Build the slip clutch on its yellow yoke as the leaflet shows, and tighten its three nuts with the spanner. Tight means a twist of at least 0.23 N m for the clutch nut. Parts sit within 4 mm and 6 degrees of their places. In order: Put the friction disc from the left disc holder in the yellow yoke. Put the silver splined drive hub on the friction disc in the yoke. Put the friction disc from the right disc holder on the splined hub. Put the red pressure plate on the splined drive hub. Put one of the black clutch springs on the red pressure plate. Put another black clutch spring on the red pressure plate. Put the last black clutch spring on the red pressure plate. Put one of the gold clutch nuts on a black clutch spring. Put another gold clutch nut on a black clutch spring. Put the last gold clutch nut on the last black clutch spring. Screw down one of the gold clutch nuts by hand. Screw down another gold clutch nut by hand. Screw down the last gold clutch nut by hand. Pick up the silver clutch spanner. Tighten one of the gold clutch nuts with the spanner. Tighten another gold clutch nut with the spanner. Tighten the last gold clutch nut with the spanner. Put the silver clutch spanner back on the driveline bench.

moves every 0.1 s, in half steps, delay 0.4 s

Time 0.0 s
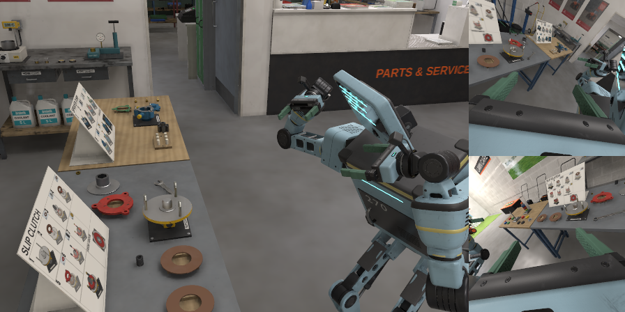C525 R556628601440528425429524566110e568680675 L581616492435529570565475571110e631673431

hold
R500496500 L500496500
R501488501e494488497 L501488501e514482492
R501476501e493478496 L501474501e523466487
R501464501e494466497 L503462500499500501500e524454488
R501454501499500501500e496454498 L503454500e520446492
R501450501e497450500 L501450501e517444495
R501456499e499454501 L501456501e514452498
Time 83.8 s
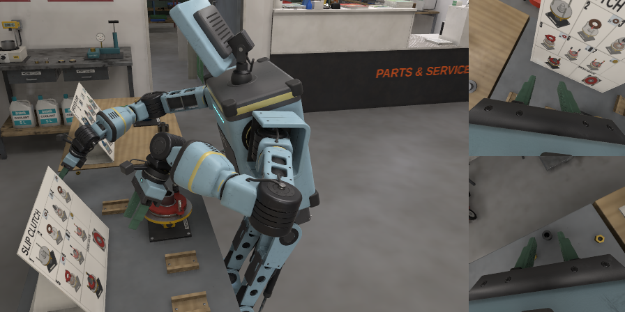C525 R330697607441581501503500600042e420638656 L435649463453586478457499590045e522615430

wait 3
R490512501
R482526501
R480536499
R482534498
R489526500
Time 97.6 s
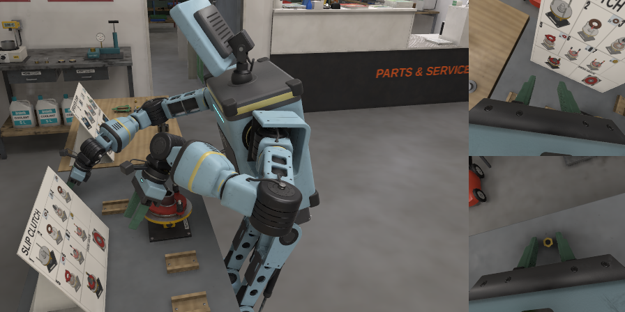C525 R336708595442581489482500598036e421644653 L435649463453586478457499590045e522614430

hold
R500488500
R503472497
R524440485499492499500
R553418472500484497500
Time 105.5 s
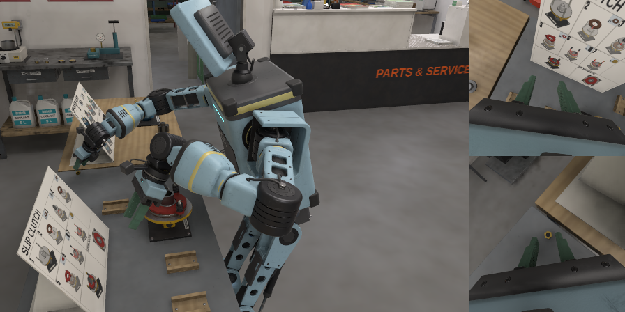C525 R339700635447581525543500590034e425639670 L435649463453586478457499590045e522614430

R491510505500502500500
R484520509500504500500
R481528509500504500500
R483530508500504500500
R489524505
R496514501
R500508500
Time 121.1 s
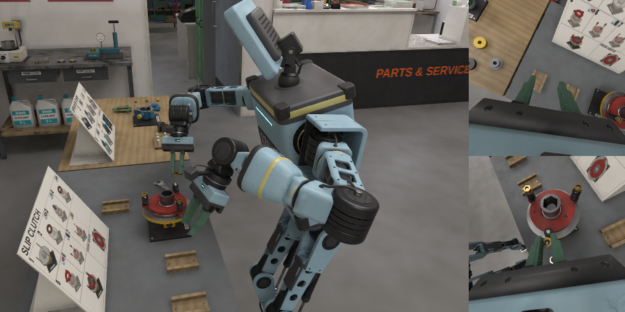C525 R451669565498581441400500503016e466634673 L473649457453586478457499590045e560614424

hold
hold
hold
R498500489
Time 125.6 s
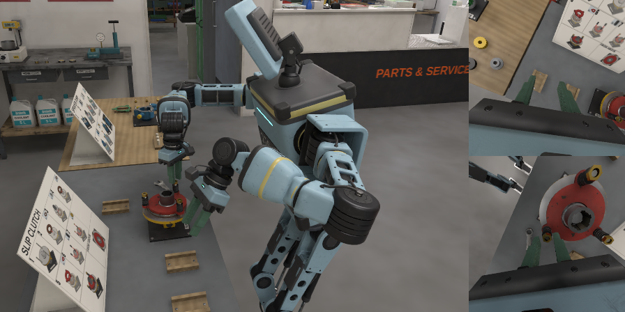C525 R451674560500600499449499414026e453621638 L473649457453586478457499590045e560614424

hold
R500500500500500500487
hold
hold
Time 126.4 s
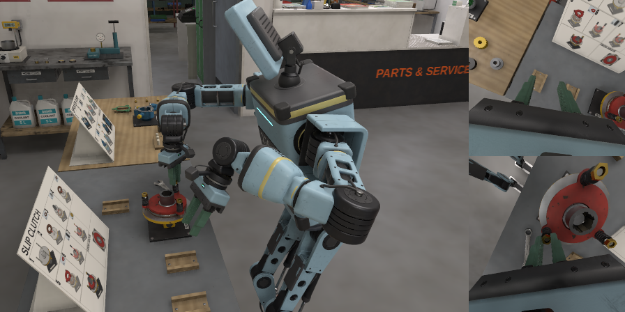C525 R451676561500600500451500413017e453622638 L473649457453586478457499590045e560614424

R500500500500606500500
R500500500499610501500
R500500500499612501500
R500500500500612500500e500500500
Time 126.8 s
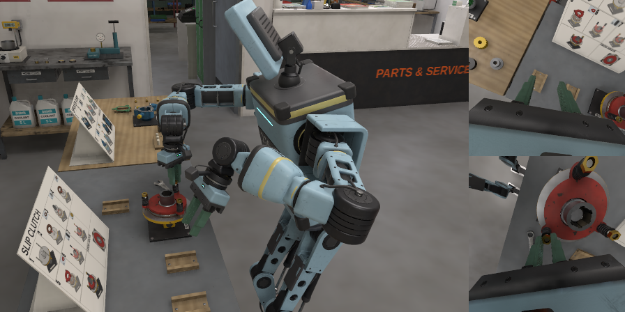C525 R451676561500600500432500427016e453622638 L473649457453586478457499590045e560614424

R500500500500612500500
R500500500500612500500
R499500499500612500500
R499500499501612501500
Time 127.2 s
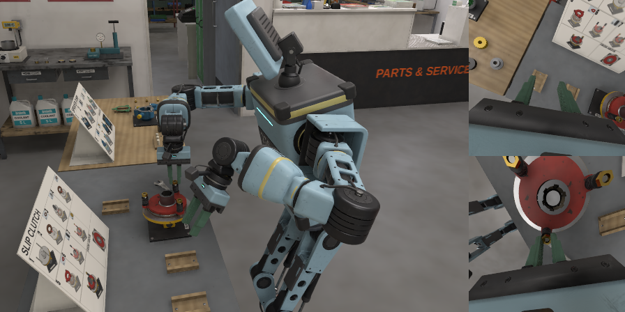C525 R451676561500600499400500500016e453623638 L473649457453586478457499590045e560614424

R499500499501612501500
R499500499499610501500
R500500500499610501500e500500500
R500500500501612501500
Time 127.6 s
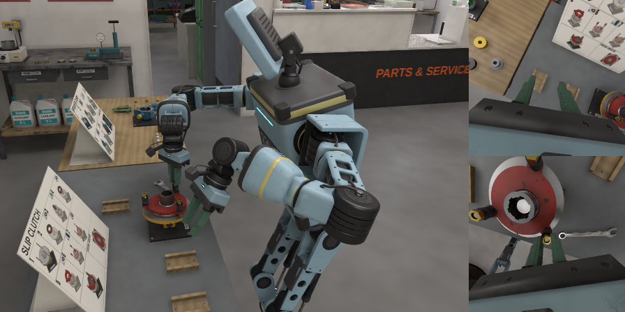C525 R451676561500600499433501574016e453624638 L473649457453586478457499590045e560614424

R500500500500612500500
R500500500500612500500
R500500500500612500500
R500500500500604500500
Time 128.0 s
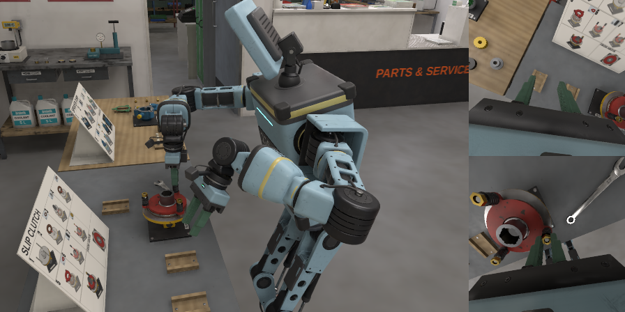C525 R451676561500600500520500598016e453625638 L473649457453586478457499590045e560614424

R500500500500566500500
hold
hold
hold
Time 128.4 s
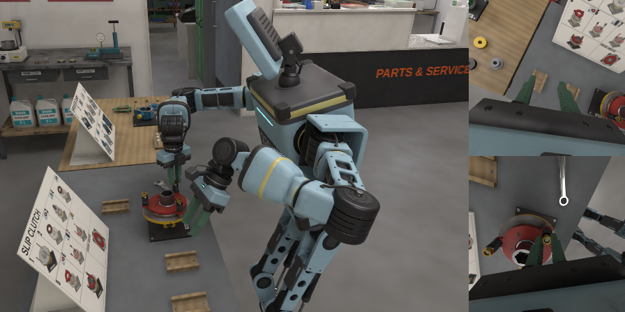C525 R451676561500600499579500561016e453627638 L473649457453586478457499590045e560614424

R500500500500500500511
hold
hold
hold
R500500500500476500500
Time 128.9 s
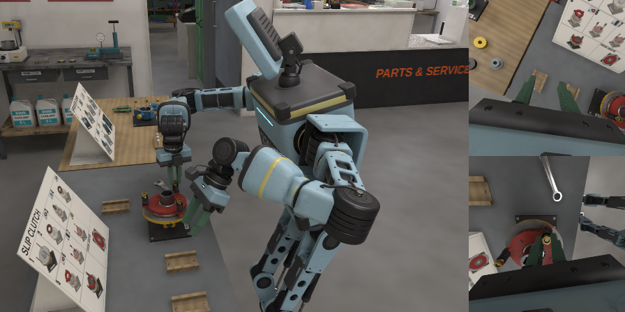C525 R451676561500600499590500544016e454627638 L473649457453586478457499590045e560614424

R500500500500434500500
R500500500500402500500e500486500
R500500500500392500500
R500500500500392500500
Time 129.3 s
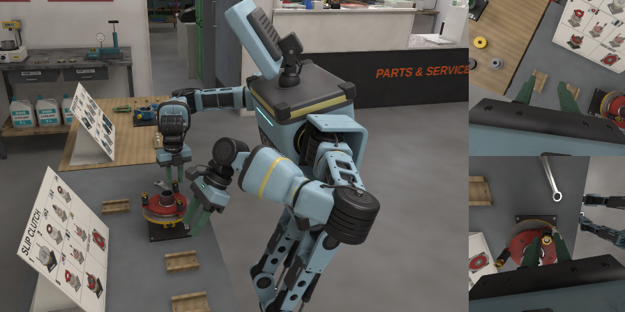C525 R451676561500600499589500546027e454627638 L473649457453586478457499590045e560614424

R500502500500392500500
R500500500500392500500
R500500500500392500500
R500500500500392500500
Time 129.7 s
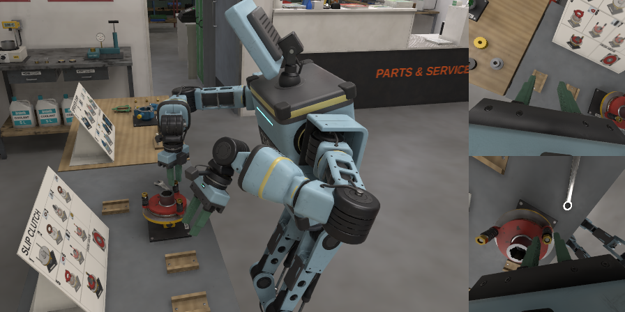C525 R451676560500600499547501588027e454625638 L473648457453586478457499590045e560614424

R500500500500392500500
R500500500500392500500
R500500500500392500500
R500500500500394500500
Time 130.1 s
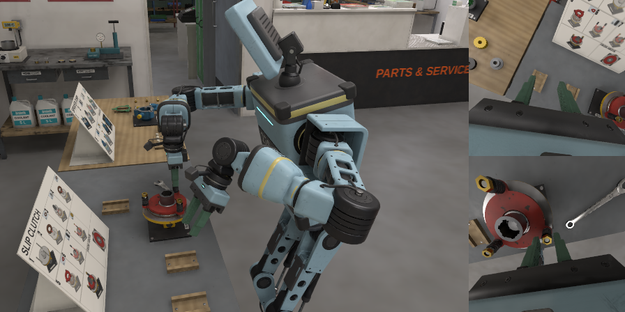C525 R451676560500600499469500595027e453625638 L473649457453586478457499590045e560614424

R500500500501394499500
R500500500501392499500
R500500500500392500500
R500500500499392499500e499490501
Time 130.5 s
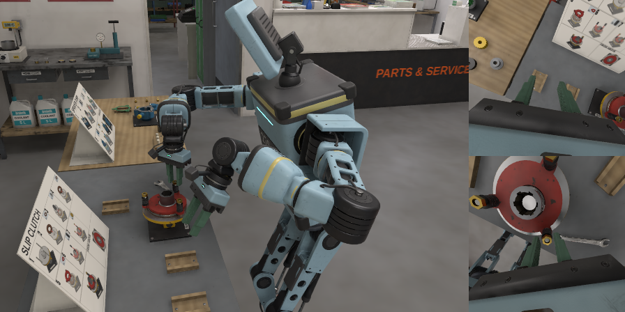C525 R451676560500600499406500534027e453624638 L473649457453586478457499590045e560614424

R499500501500392500500
R499498501500392500500
R500498500500392500500
R500500500501392499500
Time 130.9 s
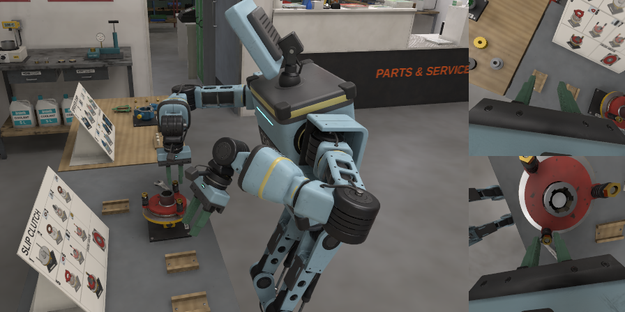C525 R451676560500600500406500465027e453623638 L473649457453586478457499590045e560614424

R500502500501392499500
R500500500500392500500
R500500500500394500500
R500500500500390500500
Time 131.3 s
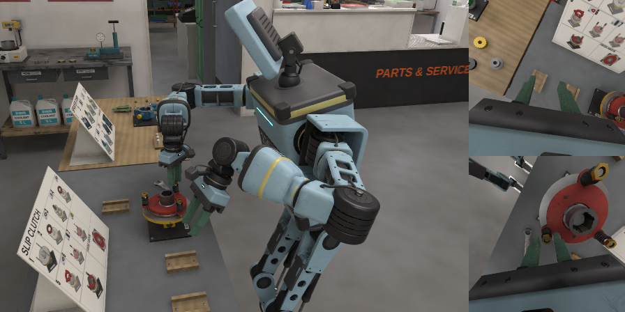C525 R451676561500600499469499405027e453622638 L473649457453586478457499590045e560614424

R500500500501390499500
R500500500501418499500
R500500500500460500500
hold
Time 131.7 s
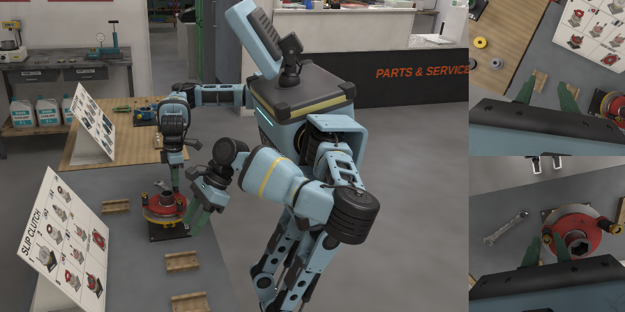C525 R451676561500600499548500412027e453622638 L473649457453586478457499590045e560614424

R500500500
R500500500500500500486
hold
hold
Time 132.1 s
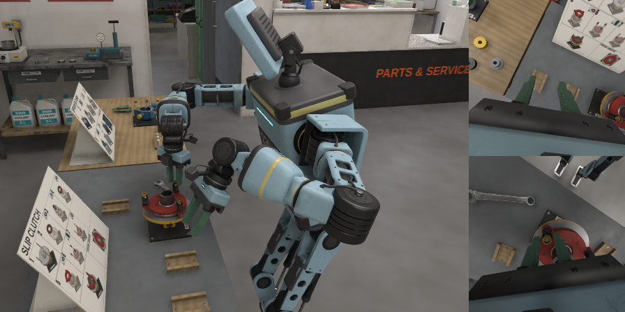C525 R451676561500600500583500444027e453621638 L473649457453586478457499590045e560614424

hold
R500500500500524500500
R500500500500568500500e500496500
R500500500500598500500
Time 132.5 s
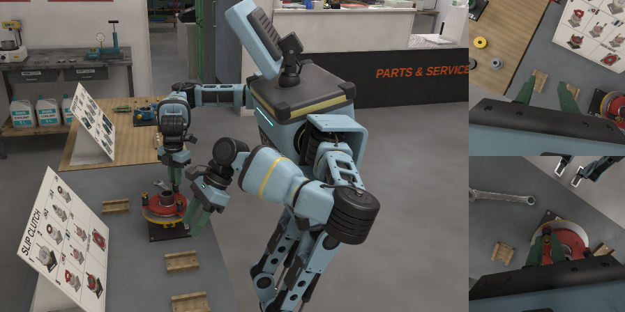C525 R451676561500600499583500445017e453621638 L473649457453586478457499590045e560614424

R500500500500606500500
R500500500500608500500
R500500500500608500500
R500500500500608500500
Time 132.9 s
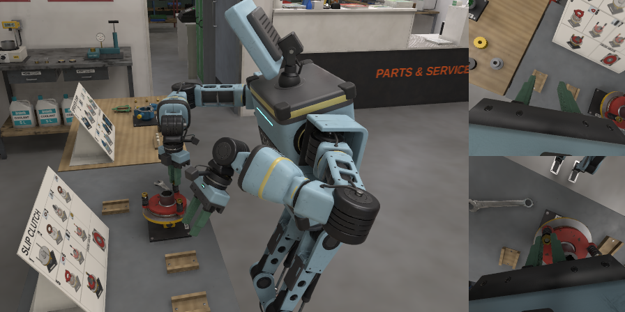C525 R451676561500600499568500427016e453621638 L473649457453586478457499590045e560614424

R500500500500610500500
R500500500501608501500e500496500
R500500500501608501500
R500500500499608501500
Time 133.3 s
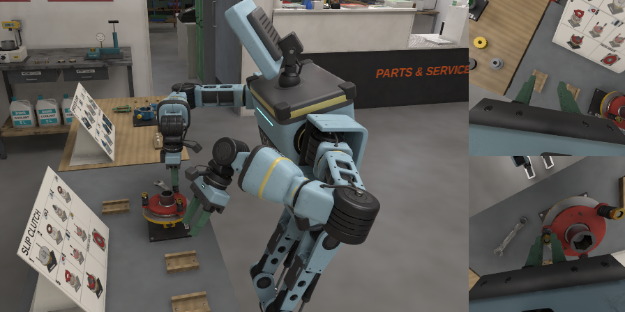C525 R451676561500600499485500401016e453622638 L473649457453586478457499590045e560614424

R500500500499606501500
R500500500500608500500
R500500500500610500500
R500500500500608500500
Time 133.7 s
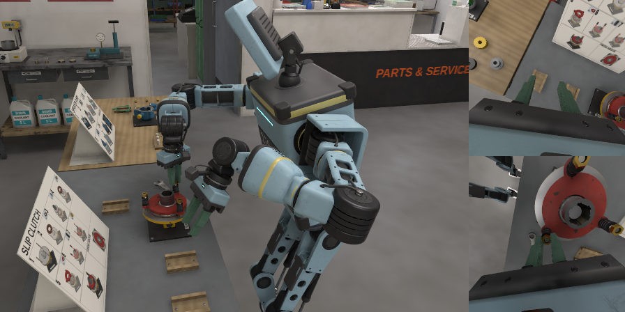C525 R451676561500600500418500443016e453623638 L473649457453586478457499590045e560614424

R500500500500608500500e499498499
R500500500501608501500
R500500500501608501500
R500500500500608500500
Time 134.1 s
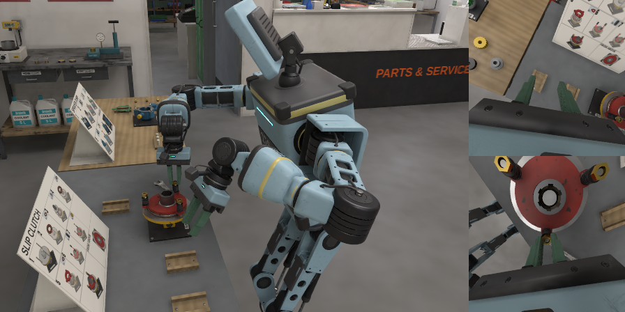C525 R451676561500600499402500520016e453624638 L473649457453586478457499590045e560614424

R500500500499608501500
R500500500500608500500
R500500500500608500500
R500500500500608500500
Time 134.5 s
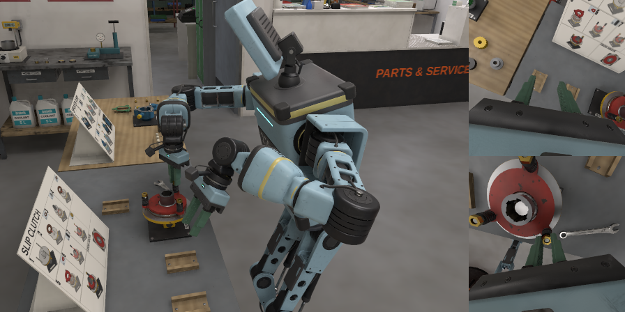C525 R451676561500600500447500585016e453625638 L473649457453586478457499590045e560614424

R500500500500606500500e501500499
R500500500500608500500
R500500500500608500500
R500500500500584500500
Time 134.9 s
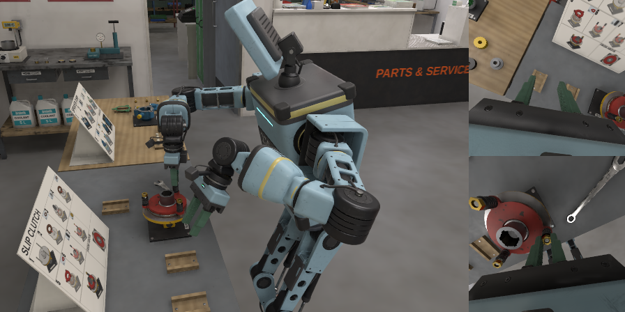C525 R451676561500600499515501599016e453626638 L473649457453586478457499590045e560614424

R500500500500540500500
R500500500500510500500
hold
hold
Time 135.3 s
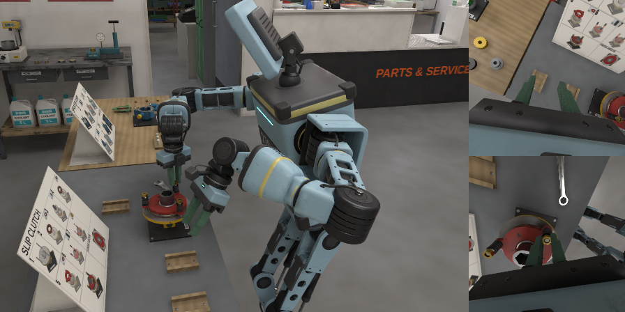C525 R451676561500600499581500558016e454627638 L473649457453586478457499590045e560614424

R500500500500500500511
hold
hold
hold
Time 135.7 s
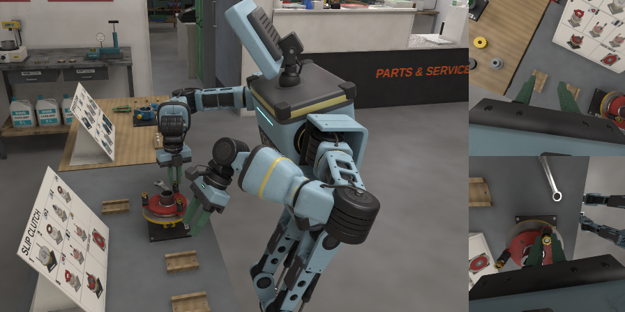C525 R451676561500600499590500543016e454627638 L473649457453586478457499590045e560614424

R500500500500476500500
R500500500500434500500
R500500500500404500500
R500500500500392500500
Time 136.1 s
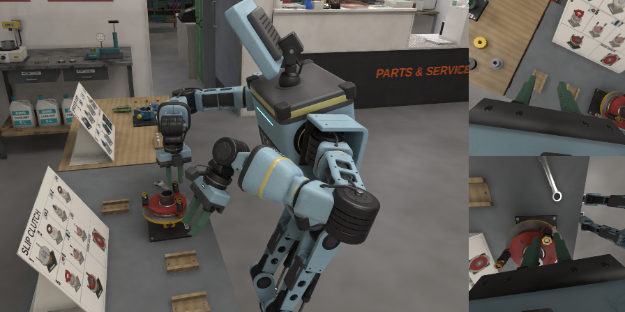C525 R451676561500600499590500543027e454627638 L473649457453586478457499590045e560614424

R500500500500390500500
R500500500500390500500
R500500500500392500500
R500500500500392500500e497488500
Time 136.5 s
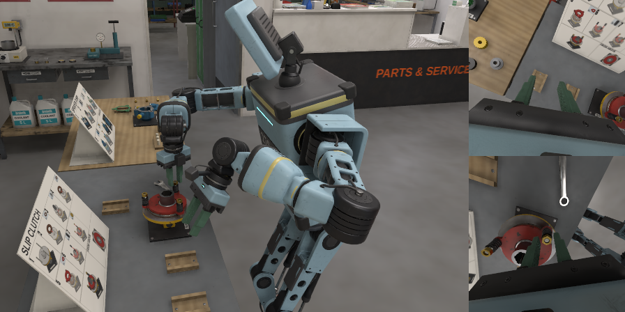C525 R451676561500600499558501582027e454626638 L473649457453586478457499590045e560614424

R500500500500392500500
R500500500500394500500
R500498500500392500500
R500500500500392500500
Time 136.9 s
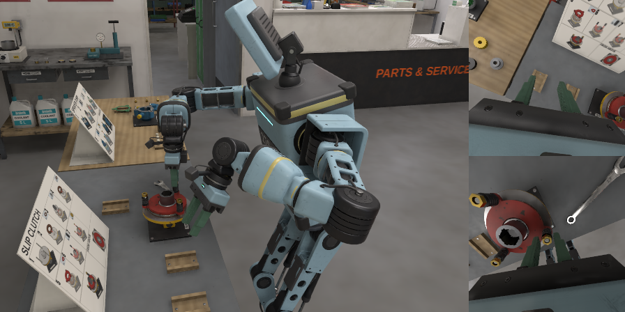C525 R451676561500600499490501600027e454626638 L473649457453586478457499590045e560614424

R500500500500392500500
R500500500500392500500
R500500500500392500500
R500500500500392500500
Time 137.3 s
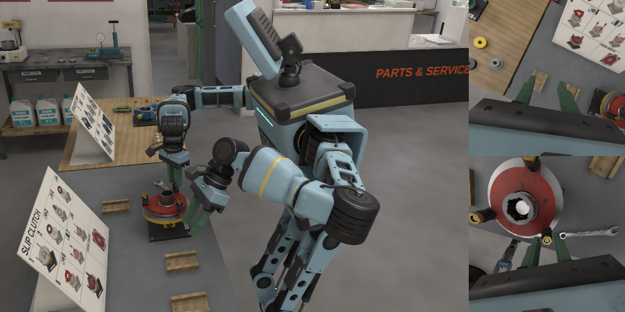C525 R451676561500600499421500561027e453624638 L473649457453586478457499590045e560614424

R500500500501392499500
R500500500501392499500
R500500500500392500500e500490500
R500500500500392500500
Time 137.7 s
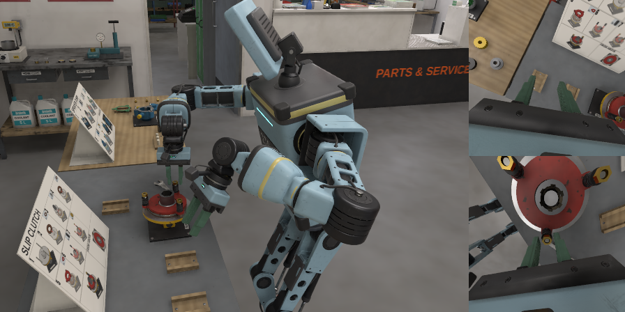C525 R451676560500600499403500476027e453623638 L473649457453586478457499590045e560615424

R500500500500392500500
R500502500501392499500
R500500500500394500500
R500498500500392500500
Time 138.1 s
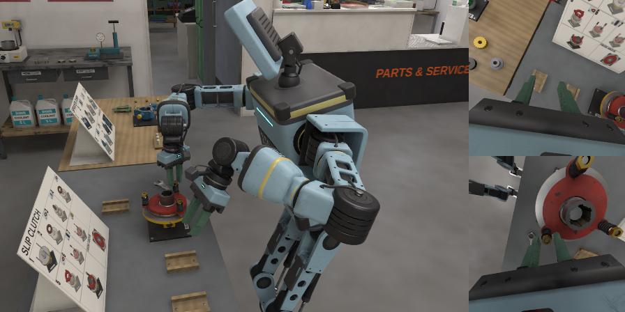C525 R451676560500600500450499413027e453622638 L473649457453586478457499590045e560614424

R500500500500392500500
R500500500501392499500
R500500500501416499500
R500500500500458500500
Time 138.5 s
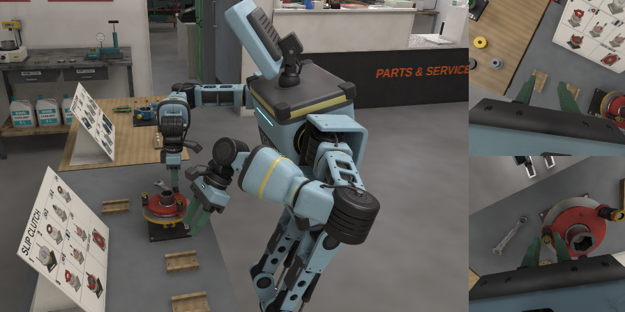C525 R451676560500600499528499404027e453622638 L473649457453586478457499590045e560614424

hold
hold
R499500501500502500486
hold
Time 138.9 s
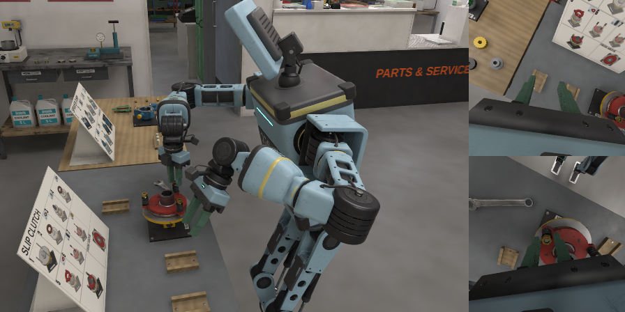C525 R451676560500600500582500442027e453621638 L473649457453586478457499590045e560614424

R500500500
hold
R500500500500524500500
R500500500500566500500e500496500
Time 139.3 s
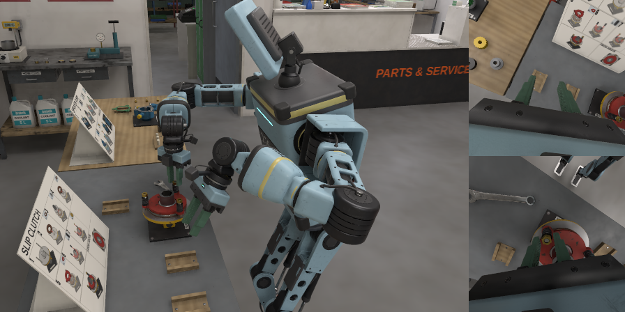C525 R451676561500600499582500443017e453621638 L473649457453586478457499590045e560614424

R500500500500596500500
R500500500500606500500
R500500500500608500500
R500500500500608500500
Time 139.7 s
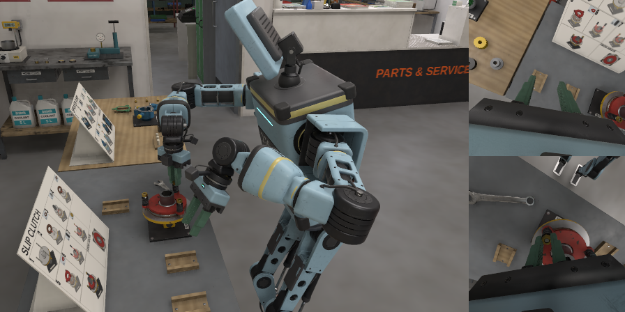C525 R451676561500600499574500433016e453621638 L473649457453586478457499590045e560614424

R500500500500608500500
R500500500500608500500
R500500500500608500500e500498500
R500500500500608500500
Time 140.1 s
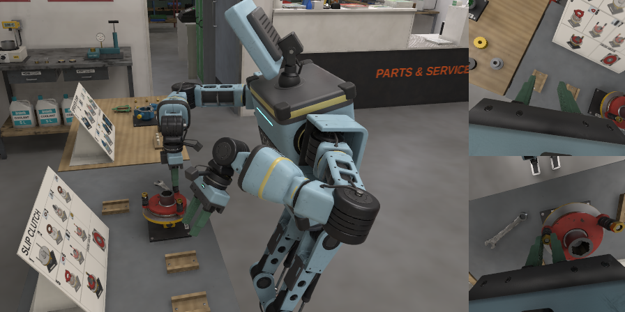C525 R451676561500600500514500401016e453622638 L473649457453586478457499590045e560614424

R500500500501608501500
R500500500501608501500
R500500500499608501500
R500500500499608501500
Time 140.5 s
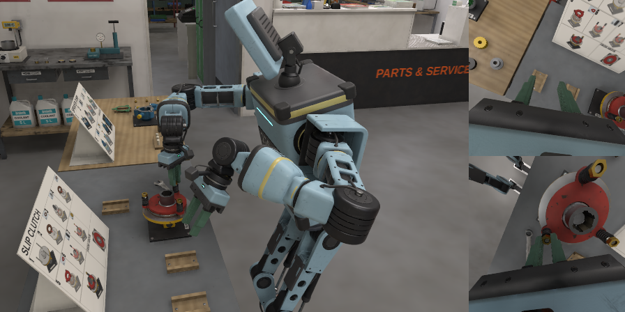C525 R451676561500600499431500428016e453622638 L473649457453586478457499590045e560614424

R500500500500608500500
R500500500500608500500e499498499
R500500500501610501500
R500500500500608500500
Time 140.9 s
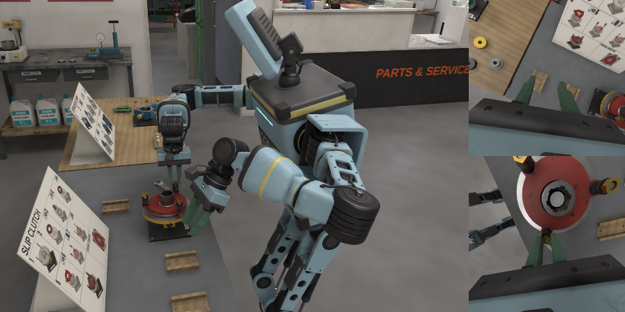C525 R451677561500600499401500490016e453623638 L473649457453586478457499590045e560614424

R500500500500608500500
R500500500500608500500
R500500500500610500500
R500500500501608501500
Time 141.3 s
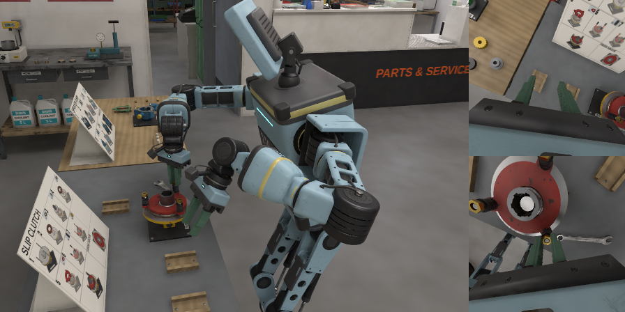C525 R451677561500600500431500572016e453624638 L473649457453586478457499590045e560615424

R500500500501608501500
R500500500500606500500
R500500500499608501500e500500500
R500500500499608501500
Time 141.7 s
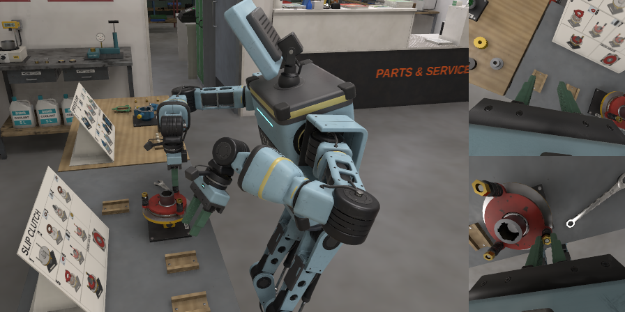C525 R451677561500600499494501600016e453626638 L473649457453586478457499590045e560615424

R500500500500584500500
R500500500500542500500
hold
hold
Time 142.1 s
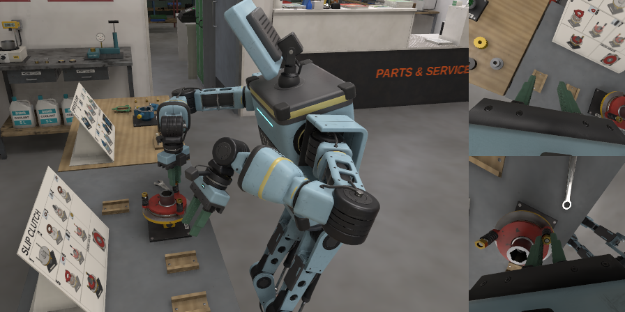C525 R451677561500600500568500573016e453627638 L473649457453586478457499590045e560615424

R500500500500500500511
hold
hold
hold
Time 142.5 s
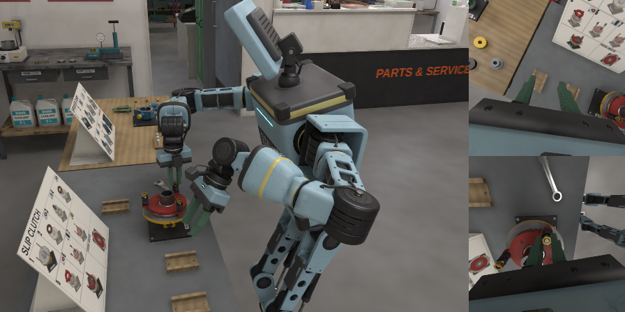C525 R451677561500600499591500542016e453627638 L473649457453586478457499590045e560615424

R500500500500492500500
R500500500500454500500
R500500500500414500500
R500500500500396500500
